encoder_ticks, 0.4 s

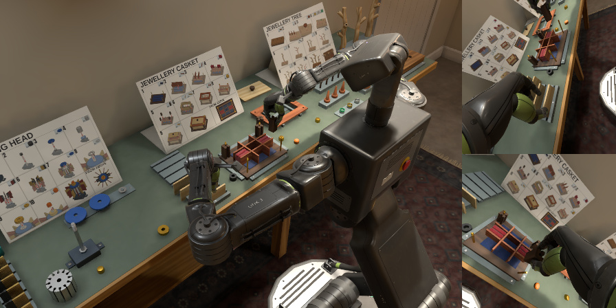R joints 92 35 -91 123 55 -84 83, 442 -66 167, -1 0 -100, 99 12 -1, 10, tips 15 28 124, 16 61 125, 7 45 63, -10 43 56, -22 42 51. L joints 73 87 -80 125 95 -48 -16, 371 279 124, -1 -1 -100, -64 77 0, 18, tips 15 -24 124, 15 -70 126, 7 -43 74, -10 -40 66, -22 -39 60. Torso joints 395. Base. Camera -391 886 1125, 56 -50 -67, -67 -74 -1
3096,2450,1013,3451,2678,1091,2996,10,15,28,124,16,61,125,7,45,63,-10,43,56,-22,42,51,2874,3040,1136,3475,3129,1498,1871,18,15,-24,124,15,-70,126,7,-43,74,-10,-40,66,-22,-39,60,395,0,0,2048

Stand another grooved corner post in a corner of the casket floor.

3112,2214,1013,3341,2699,997,3143,0,16,40,121,17,49,121,7,45,63,-10,44,56,-21,41,51,2880,3042,1141,3477,3135,1490,1872,18,15,-23,124,15,-70,126,7,-43,75,-10,-40,65,-21,-39,60,390,0,0,2048
